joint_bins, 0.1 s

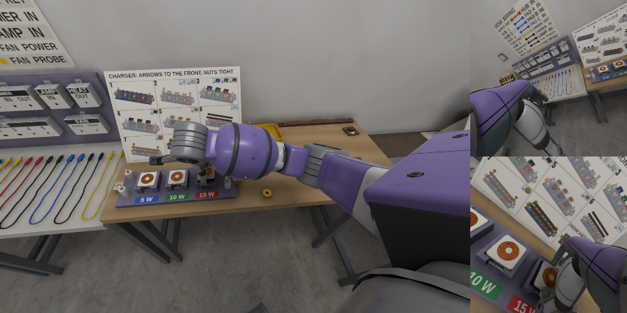R joints 66 32 -55 114 22 -110 78, 472 -133 53, -16 -1 -99, 88 -45 -13, 28, tips 17 18 107, 16 77 108, 7 45 64, -10 42 56. L joints 125 116 -46 138 112 -95 27, 240 360 378, 0 0 -100, -100 0 0, 96, tips 15 12 123, 21 -106 124, 4 -106 125, -13 -107 122. Torso joints 441. Base. Head -32 49. Camera 149 -41 502, 56 -35 -75, -53 -85 0

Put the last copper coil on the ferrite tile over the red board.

127 128 128 127 127 129 128 33 128 128 128 128 128 128 128 128 128 128 128 128 128 128 128 128 128 128 128 255 128 128 128 128 128 128 128 128 128 128 128 128 128 128 128 128 128 128
